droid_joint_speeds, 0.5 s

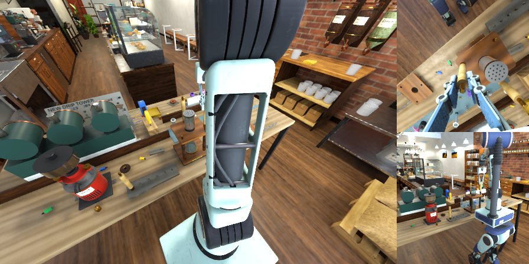R joints 19 11 -12 94 2 75 -7, 423 -219 372, 1 0 -100, 41 91 0, 21. Torso joints 384. Base. Head -32 45. Camera -11 92 723, 60 -37 -71, -52 -85 0

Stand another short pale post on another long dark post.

[0.00, 0.01, 0.00, 0.05, 0.00, -0.06, 0.00, 0.93, 0.000, 0.000, 0.000, 0.000, 0.00, 0.00]
